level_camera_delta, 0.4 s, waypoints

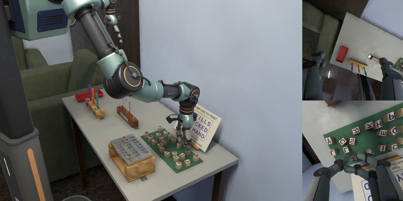R 137 651 918, -2 100 1, -24 -1 97, 5, tips 0 -19 146, 12 18 146, -12 -12 128. L -242 358 1582, 0 100 0, 78 0 -62, 126, tips 0 75 145, 12 -74 147, -12 -74 147. Base. Camera 733, 0 44 90, 100 1 0

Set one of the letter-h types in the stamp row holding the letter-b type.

R528525513499497498499t500500500i500500500m500500500 L500500500500500500500 B500500500
